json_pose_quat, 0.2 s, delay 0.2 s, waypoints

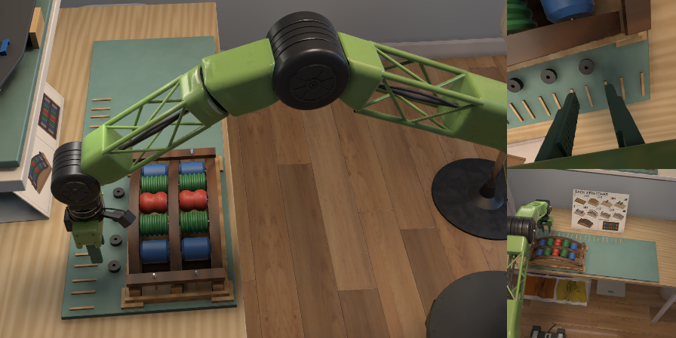R 1058 271 860, -1 0 -100, -22 98 0, 37. Base. Camera 646 1050 2001, 8 -68 -73, -99 -13 1
{"arm": {"position": [1.058, 0.271, 0.860], "rotation": [0.003, 0.110, -0.994, 0.002], "gripper": 0.037}, "base": [0.000, 0.000, 0.000]}

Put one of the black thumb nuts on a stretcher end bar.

{"arm": {"position": [1.064, 0.269, 0.834], "rotation": [0.000, 0.112, -0.994, 0.001]}, "base": [0.000, 0.000, 0.001]}
